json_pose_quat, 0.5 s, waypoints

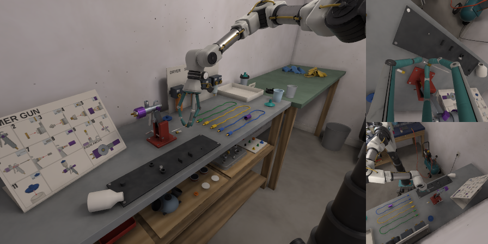R 423 -503 109, 22 22 -95, 87 39 29, 16, tips 0 -21 199, 9 6 201, -10 6 201. Base. Camera 671 247 530, -26 -85 -46, -95 30 -2
{"arm": {"position": [0.423, -0.503, 0.109], "rotation": [0.034, 0.530, 0.834, 0.151], "gripper": 0.016, "thumb": [0.000, -0.021, 0.199], "index": [0.009, 0.006, 0.201], "middle": [-0.010, 0.006, 0.201]}, "base": [0.000, 0.000, 0.000]}

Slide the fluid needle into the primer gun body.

{"arm": {"position": [0.425, -0.632, 0.188], "rotation": [-0.041, 0.528, 0.828, 0.183], "gripper": 0.013, "thumb": [0.000, -0.022, 0.199], "index": [-0.007, 0.005, 0.196], "middle": [0.007, 0.004, 0.196]}}
